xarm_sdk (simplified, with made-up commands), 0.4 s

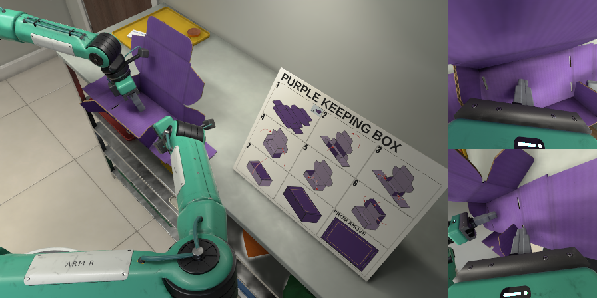R 594 -86 35, 12 69 -71, 2 -72 -70, 0. L 631 79 17, 17 -27 -95, -34 -92 20, 0. Base. Camera 267 -668 802, 43 45 -78, 72 -69 0
right.set_servo_cartesian([594.1, -85.5, 34.5, -135.5, -6.1, -4.0])
right.set_gripper_position(0)
left.set_servo_cartesian([630.8, 79.0, 16.7, 168.0, -14.2, -17.1])
left.set_gripper_position(0)
base.move(0.0, 0.0, 0.0)

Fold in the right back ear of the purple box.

right.set_servo_cartesian([653.4, -149.6, 39.7, -128.6, -15.3, -16.4])
left.set_servo_cartesian([631.7, 77.6, 1.0, 167.8, -14.0, -16.8])
base.move(0.1, 0.0, 0.0)
